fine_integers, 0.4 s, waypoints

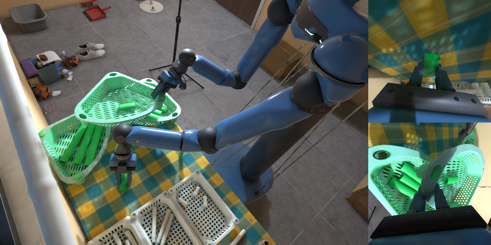R 533 -46 144, 52 38 -76, 58 50 65, 25. L 610 332 25, -5 46 -89, -99 -11 0, 32. Base. Camera 457 650 922, -7 -58 -81, -99 -6 13
53271,-4621,14421,11339,24212,8602,2477,60966,33235,2495,-20740,18506,4988,3165,0,0,0

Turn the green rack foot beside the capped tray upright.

53248,-4625,14492,11302,24151,8668,0,61268,33521,5511,-17316,21591,6311,2927,-3,0,0
